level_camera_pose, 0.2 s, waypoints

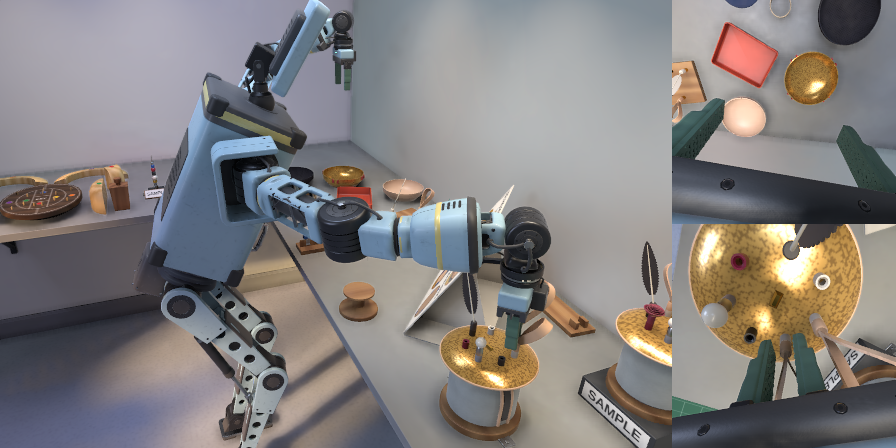R 322 583 735, 5 100 -3, 49 0 87, 19. L 26 352 1872, 0 100 0, -26 0 97, 110. Base. Camera 774, 0 44 90, 100 -1 0
R580646434505600497549500587019 L507588718500600500474500597110 B500500500

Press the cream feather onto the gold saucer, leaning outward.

R579639436
